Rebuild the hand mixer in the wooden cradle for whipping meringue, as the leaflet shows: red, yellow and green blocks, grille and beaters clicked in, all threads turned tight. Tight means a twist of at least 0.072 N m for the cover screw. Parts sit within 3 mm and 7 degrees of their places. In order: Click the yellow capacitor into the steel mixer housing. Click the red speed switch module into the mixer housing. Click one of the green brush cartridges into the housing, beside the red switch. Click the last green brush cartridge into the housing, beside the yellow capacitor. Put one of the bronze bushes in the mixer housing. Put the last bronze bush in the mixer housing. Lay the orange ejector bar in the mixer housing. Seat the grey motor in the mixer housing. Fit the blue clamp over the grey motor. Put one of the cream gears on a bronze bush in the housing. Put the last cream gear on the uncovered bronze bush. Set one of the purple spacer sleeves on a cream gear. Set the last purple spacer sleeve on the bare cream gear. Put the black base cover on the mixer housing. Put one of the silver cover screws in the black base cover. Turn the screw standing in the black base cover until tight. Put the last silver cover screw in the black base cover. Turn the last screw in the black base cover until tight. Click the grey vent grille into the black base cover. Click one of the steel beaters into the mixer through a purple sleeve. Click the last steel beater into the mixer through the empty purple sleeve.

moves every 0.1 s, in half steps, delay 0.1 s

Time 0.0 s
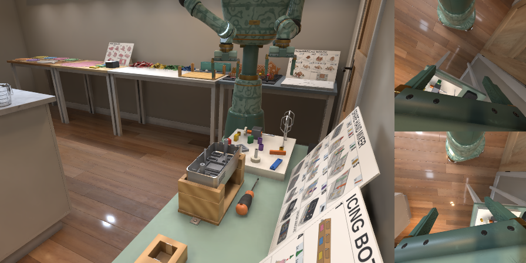C522 R537558575500600500599500485110e489464612 L603552563501600500599499485110e634500628

hold
B501499500
B503496502
L500500500 B507492503
B510487504
B513483506
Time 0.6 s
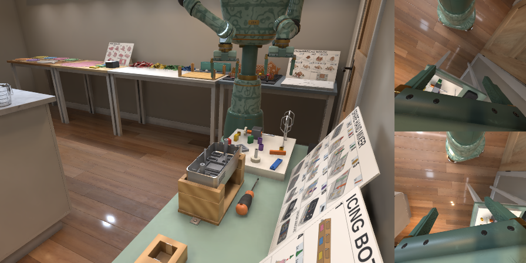C522 R534558573500600500599500485110e486464609 L601552561501600500599499486110e631500626

B516480508
B519476509
B522473510
B524470511
R498500500 B526467512
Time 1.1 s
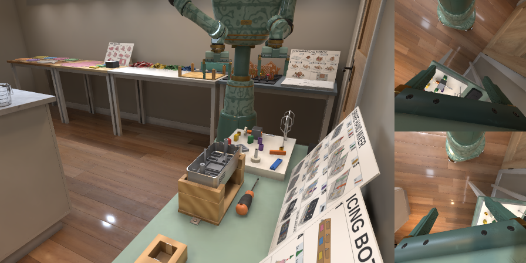C522 R521558561500600500599500489110e473464597 L588552552501600500599499490110e617500619

B528465512
B529464513
B530463514
B531463514
B531463513
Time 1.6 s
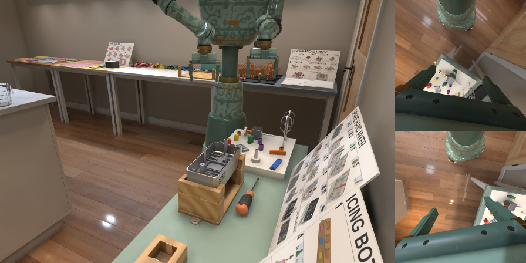C522 R506558547500600500600500494110e455464579 L574552540501600500600499494110e598500608

B530463513
B529463513
B528465513
B527467512
B525469511
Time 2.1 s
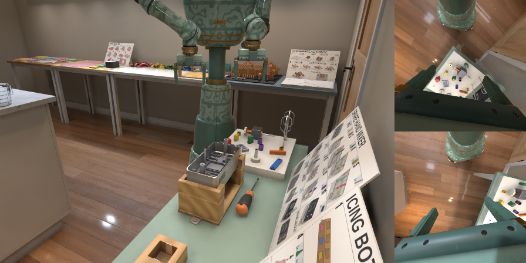C522 R490559529500600500600500499110e439464560 L557552526501600500600499499110e580500596

B522472510
B520475509
B517479508
B514482507
B511486505
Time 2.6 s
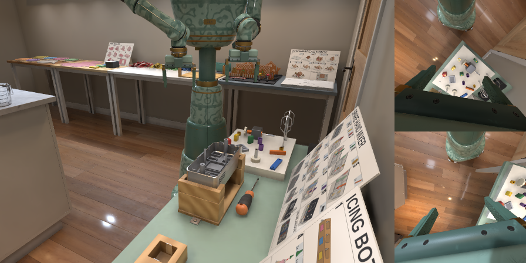C522 R481559518500600500600500502110e428464547 L548552517501600500600499502110e568500588

B508490504
B504495502
B502498501
B502498501
B504495502
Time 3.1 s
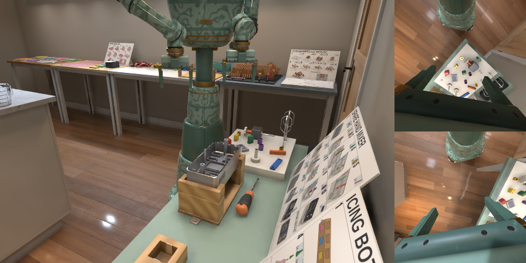C522 R479558516500600500600500503110e426464543 L547552516501600500600499503110e565500586

B507492503
B510489504
B512486506
B514484507
B517481508
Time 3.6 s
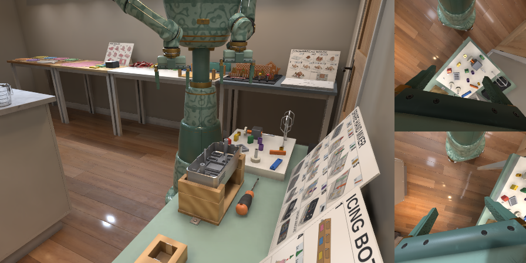C522 R475559510500600500600500504110e421464536 L542552511501600500600499505110e560500581

B519479509
B521477510
B523474511
B525472512
B527471513
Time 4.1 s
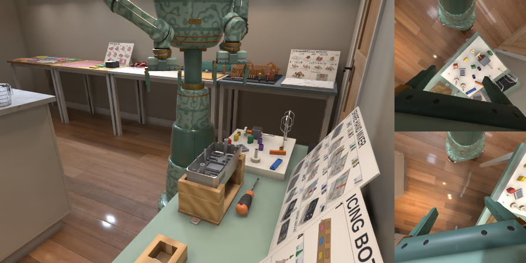C522 R466558496500600500600500508110e411464521 L534552500501600500600499509110e548500571

B528469513
B528468514
B529467514
B530466514
B531466515
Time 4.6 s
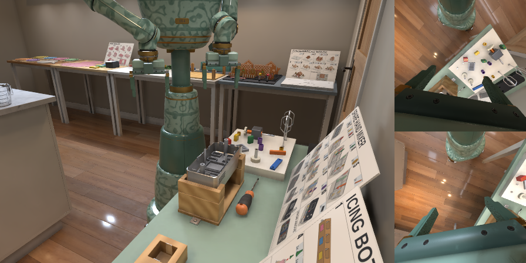C522 R456558478500600500599500513110e399464499 L523552485501600500599499514110e534500556

B532466515
B532465515
B531465515
B530466514
B530467514
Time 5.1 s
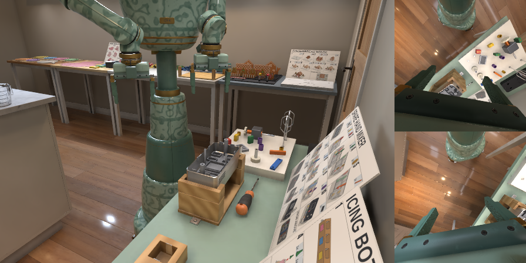C522 R444559455500600500598500519110e388464476 L511552467501600500598499520110e519500540

B529467514
B528468513
B527470513
B526472512
B524474511
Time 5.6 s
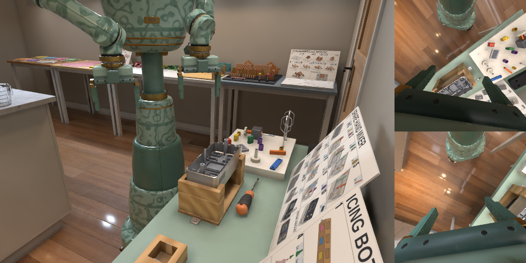C522 R437559439500600500597500524110e379464454 L503552453501600500597499524110e507500525

B522476510
B519478510
B517480509
B516482507
B514485506
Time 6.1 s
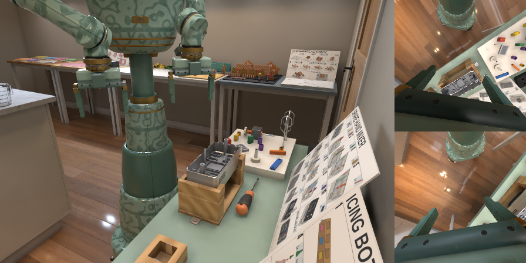C522 R432558425500600500596500527110e373464439 L497552441501600500596499528110e498500514

B511488505
B508491504
B505494503
B503497502
hold
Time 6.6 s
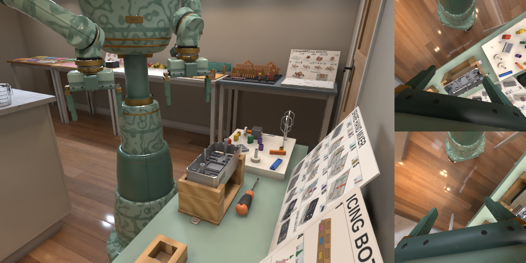C522 R430558421500600500596500528110e371464433 L496552438501600500596499529110e496500510

hold
hold
E509500
E532500
E562500
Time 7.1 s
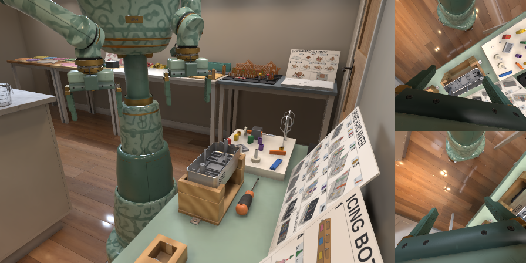C522 R430559421500600500596500528110e371464433 L496552438501600500596499529110e496500510

E586500
E590500
E572500
hold
hold
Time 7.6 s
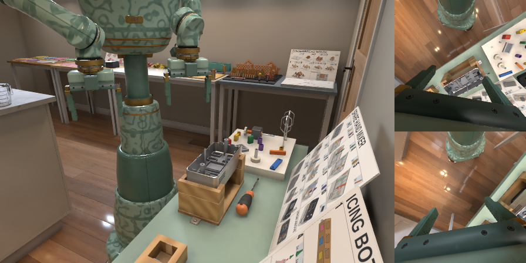C522 R430558421500600500596500528110e372464433 L496552438501600500596499529110e496500510

hold
hold
hold
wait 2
L504498505500500500460
L506496508500500500460
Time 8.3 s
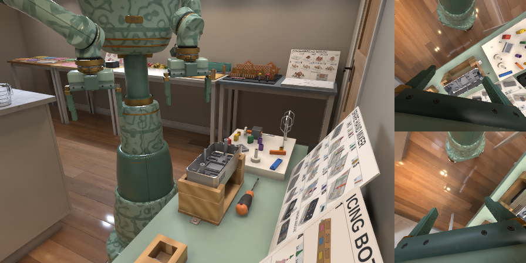C522 R430559421500600500596500528110e372464433 L496552438501600500596499529098e496500510

L505496506500500500460
L502498503500500500460
L501500502500500500465
hold
hold
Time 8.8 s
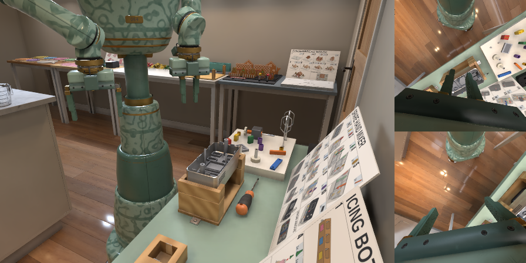C522 R430559421500600500596500528110e372464433 L497552439501600500596499529026e496500511

hold
L501500502
L511504511
L531512527
L553522543501502502500
L575526561500504503500e557510557
L591524579498506501500e572508578
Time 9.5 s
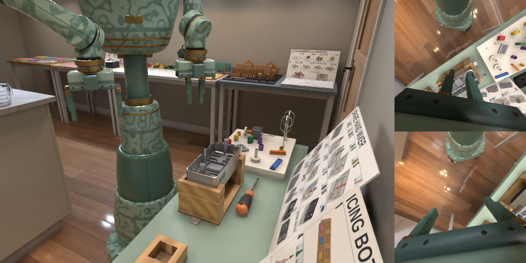C522 R430559421500600500596500528110e372464433 L507556447500600500596500527026e503502520

L603518592498508501500e581500592
L610506600499514498500e587488600
L612490603498520497500e593472605
L606472602496524495500e596456605
L594456597498530494500e596440603
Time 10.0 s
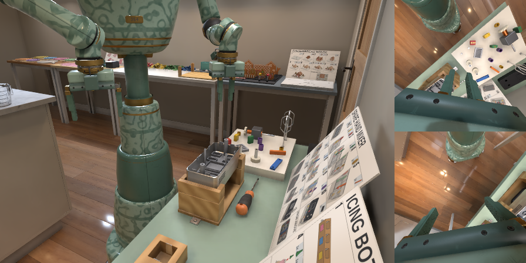C522 R431558421500600500596500528110e372464433 L533556471501600498599499515026e527497547

L577444587499536496500e594426589
L556438573500542497500e590416575
L535434559502544499500e582410558
L517436548503544500500e573410542
L500442540504542502500e562416525
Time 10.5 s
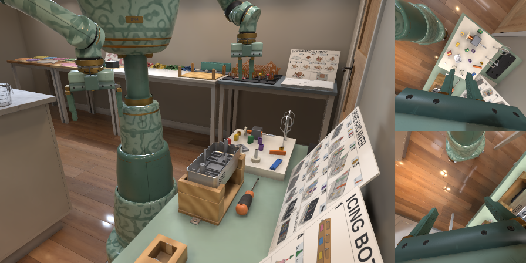C522 R431558421500600500596500528110e372464433 L549540491504600496597495478026e549474566

L492452532505538504500e551426514
L485462524505532504500e541438504
L485472517505524504500e529454498
L490484510504514502500e518472497
L496494505501506502500
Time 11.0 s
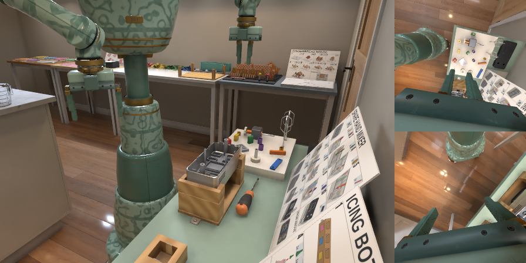C522 R430558421500600500596500528110e372464433 L546529498501600499587499450026e559460568

hold
hold
hold
R500502500 L500502500
R500510500e502506496 L500508500e515490491
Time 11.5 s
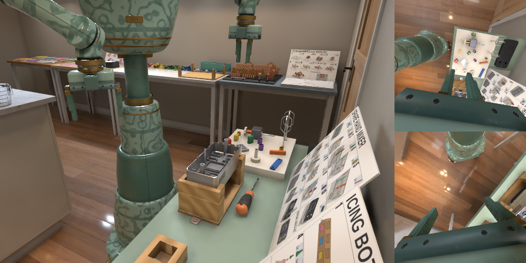C522 R431559421500600500596500528110e372464433 L546529498500600500586500449026e559459568

R500518500e504512495 L500518500e525486486
R500526500e504520495 L500526500e523496485
R500532500e504528495 L500534500e519506485
R498542501e505536496 L498542501e516514485
R501548502e506540498 L498548501e512522486
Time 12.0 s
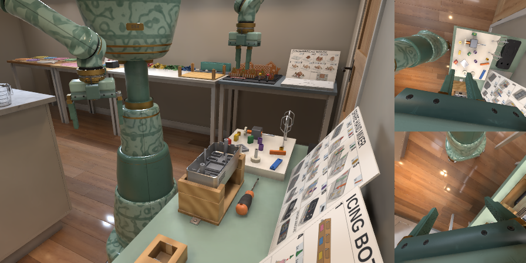C522 R430567421499600500596500528110e373470432 L545538498500600500586500449026e565459564

R500550500e507542500 L500548500e510528487
R498544501e503538498 L500544500e509526488
R500540500e502536496 L500540500e510524490
R500542500e503540498 L500542500e508530491
R500542500e502540496 L500540500e508528491
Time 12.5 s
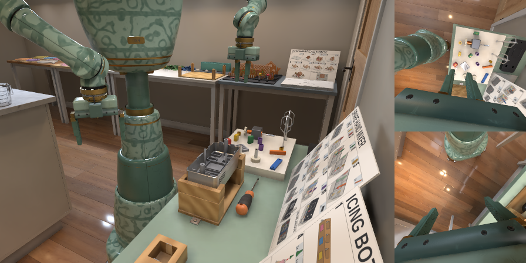C522 R430581421500600500596500528110e374481431 L546551498500600500586500449026e567467561

R498544501e502540496 L500544500e507532490
R500542503e502540496 L498542501e507530490
R500542500e500540497 L500542500e505530491
R500540500e500540497 L501540502e505530491
R500540500e501538494 L500538500e507528490
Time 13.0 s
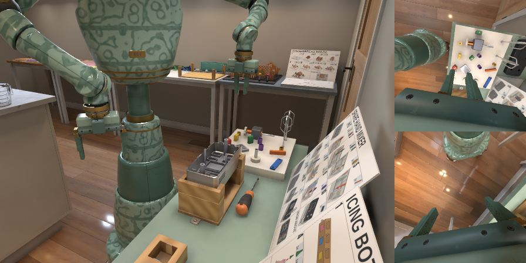C522 R431592421500600500596500528110e374492431 L546563498500600500586500449026e569475559

R500542500e501540494 L498540501e507530490
R500544500e501542494 L498544501e507532490
R498548501e502544496 L500548500e504538489
R498544501e500542497 L500546500e504534489
R500538500e499538496 L500538500e506528488
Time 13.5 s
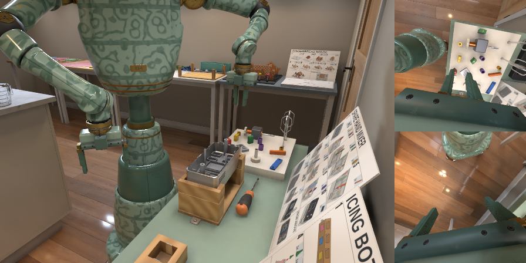C522 R431604421500600500596500528110e375503429 L546575498500600500586500449026e570484557

R500538500e501538494 L500538500e506528488
R498542501e501540494 L498540501e506530488
R500540500e501540494 L500540500e506528488
R500542500e502540493 L500542500e506530488
R500542500e502540493 L500542500e506528485
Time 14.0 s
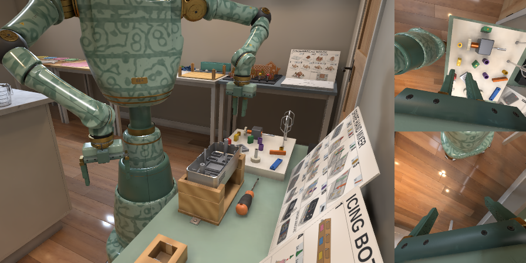C522 R431614421500600500596500528110e375514428 L546585498500600500586500449026e572491554

R498540501e501538492 L498540501e508524481
R500540500e501538492 L500540500e508524481
R500542500e501540492 L500542500e508526481
R500538500e500538490 L500538500e509516475
R500530500e499532488 L498530501e511504469
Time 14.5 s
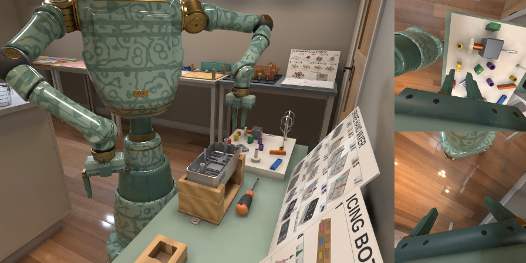C522 R430625421500600500596500528110e375524425 L546596498500600500586500449026e574497549

R500522500e499524488 L498522501e508498471
R500514500e500514493 L502512499e505500484
Re503504498 Le502502496
hold
hold
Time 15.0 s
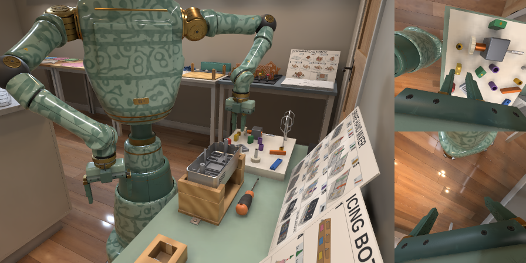C522 R431628420500600500596500528110e375527424 L546599498500600500586500449026e575497545

hold
hold
hold
hold
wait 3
L494510499
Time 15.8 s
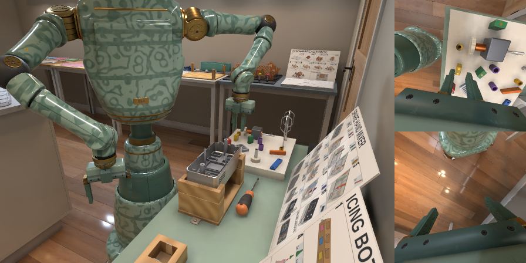C522 R431629421500600500596500528110e375527424 L545599498500600500586500449026e575497545

L490518500502502499500
L493518500
L497516500
L500520500500500500500
L500524500e487540523
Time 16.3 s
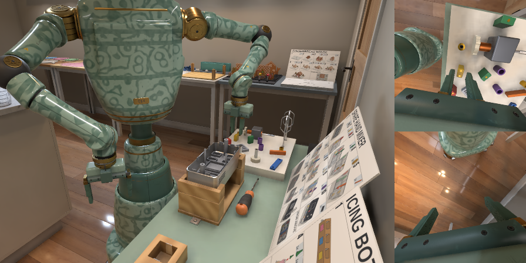C522 R431629421500600500596500528110e375527424 L544604498500600501585500448026e572509551

L498522501
L498518501
hold
hold
hold
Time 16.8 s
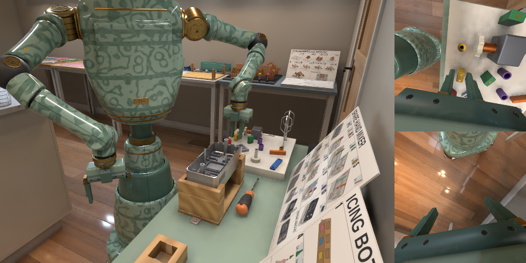C522 R431629421500600500596500528110e375527424 L544607498500600500585500448026e570515554

L498500501500500500474
hold
hold
hold
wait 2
L501480502
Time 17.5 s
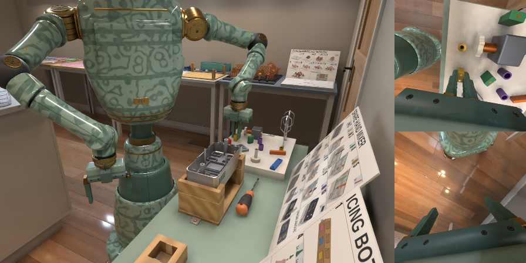C522 R431629421500600500596500528110e375527424 L544607498500600500586500448013e570515554

L500458497500504500500
L491444479500516500500
L484442462501528502500
L479452450500536500500
L477464444500538500500
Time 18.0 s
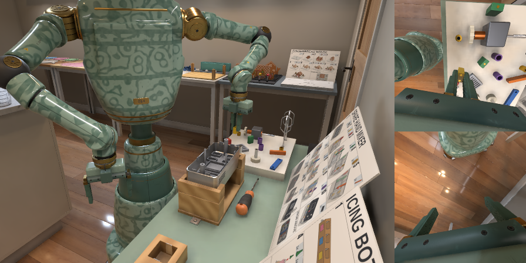C522 R431629421500600500596500528110e375527424 L541594489500600501572500431013e572512550

L474472439500538500500
L474474437498540501500
L473474435498540501500
L473476438500540500500
L474476439500538500500
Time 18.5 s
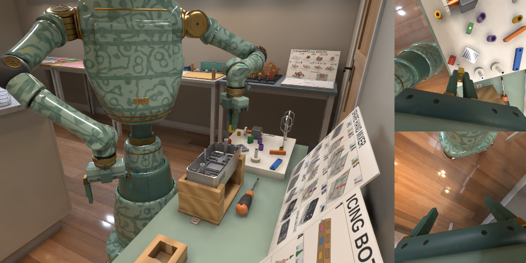C522 R431629421500600500596500528110e375527424 L534587473500600501543501410013e567532539

L475476438500538500500
L474474439497538500500
L474474439497538500500e479526430
L474474439500538500500e478522429
L474476439500538500500
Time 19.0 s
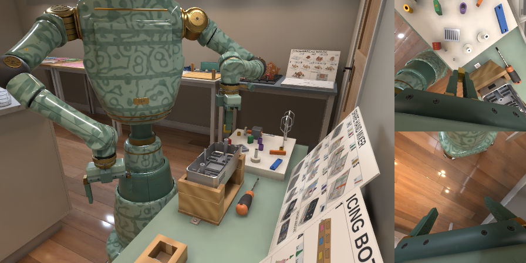C522 R431629421500600500596500528110e375527424 L528581458500600501512501401013e562539520

L474476439497538500500
L475474441497538500500
L477474440500538500500
L475476438500538500500
L474478439498538501500
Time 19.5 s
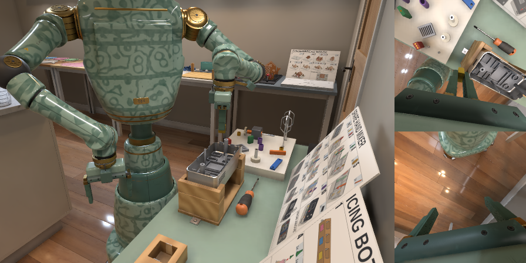C522 R431629421500600500596500528110e375527424 L522575441501600501476501403013e556539501

L474482439497536500500e474490439
L474502439497530500500
L476528443498522501500
L485548464498512501500
L494558489
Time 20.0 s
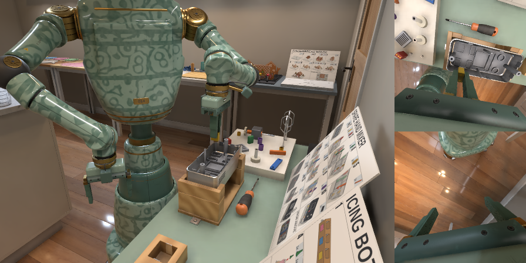C522 R430629420500600500596500528110e375527424 L516578427500600501453501412013e546543489

L500548503
L501532504e483526513
L501516502499500498500
hold
hold
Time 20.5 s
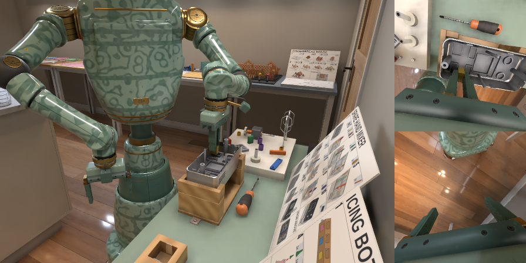C522 R430629421500600500596500528110e375527424 L516586427500600500453500412013e542548491

hold
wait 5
L503500508500498500500
L509500515
L512500519500498500500
L511500517500498500500
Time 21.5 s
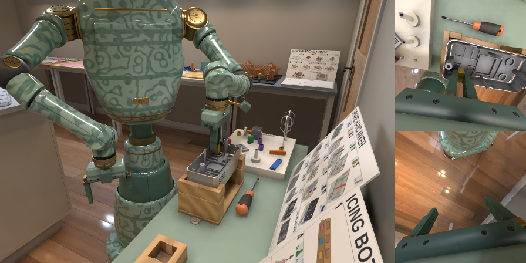C522 R431629421500600500596500528110e375527424 L517586429501600499454500411013e544548494

L506498511
hold
hold
hold
L500502500
L500506500
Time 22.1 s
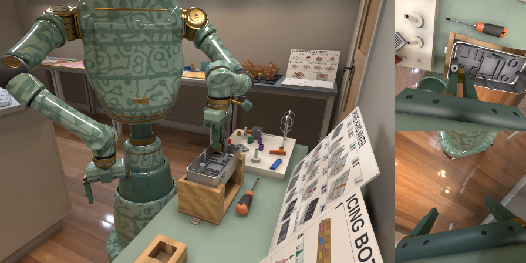C522 R431629421500600500596500528110e375527424 L518586430501600500454500411013e545548495

L500510500
L500510500
L501510502
L500510503
L500510503
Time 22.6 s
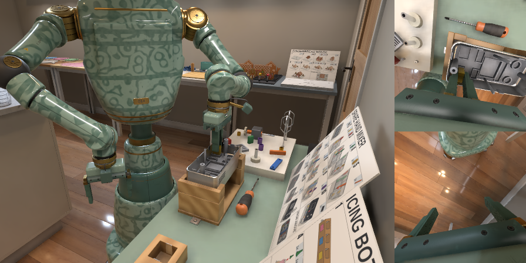C522 R430629421500600500596500528110e375527424 L518588430501600499454500411013e544550496

L500512503
L500514503
L500518503
L500518503502500499500
hold
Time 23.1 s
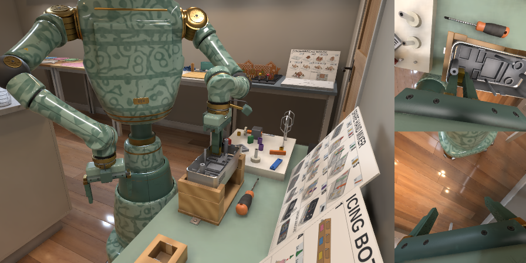C522 R430629421500600500596500528110e375527424 L518590430501600499455500411013e543550496

L500508503
L500504503
L500500503
L500496503
hold
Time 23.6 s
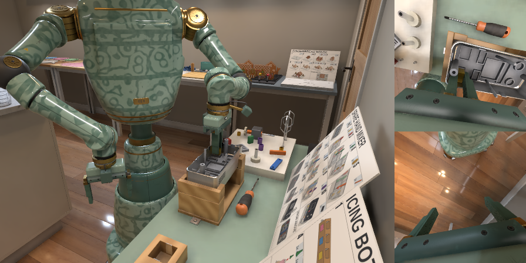C522 R431629420500600500596500528110e375527424 L518590430501600500455500411013e544550496

L500496500
hold
hold
L500496500500500500510
L500496500500500500507
hold
